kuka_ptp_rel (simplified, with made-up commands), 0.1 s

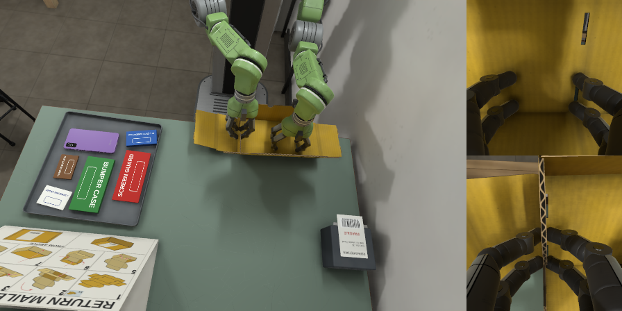R joints -26 -8 67 48 34 -117 -29, 534 4 35, 23 2 -97, -7 100 1, 0, tips 19 -6 147, 18 8 147, -18 7 146, -18 -7 146. L joints -3 4 46 62 127 139 42, 551 172 18, 5 -1 -100, -3 100 -1, 61, tips 18 38 147, 18 -38 147, -18 -38 146, -18 38 146. Torso joints 677. Base. Camera 976 -60 808, -41 6 -91, -7 99 10

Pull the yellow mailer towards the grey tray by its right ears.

R: PTP_REL {A1 0.57, A2 2.01, A3 -0.45, A4 -2.58, A5 1.95, A6 -1.38, A7 0.48}
L: GRIP(81.9)
L: SET_thumb({thumb_x 0.0, thumb_y 8.0, thumb_z 0.0})
L: SET_index({index_x 0.0, index_y -8.0, index_z 0.0})
L: SET_middle({middle_x 0.0, middle_y -5.0, middle_z 0.0})
L: SET_ring({ring_x 0.0, ring_y 5.0, ring_z 0.0})
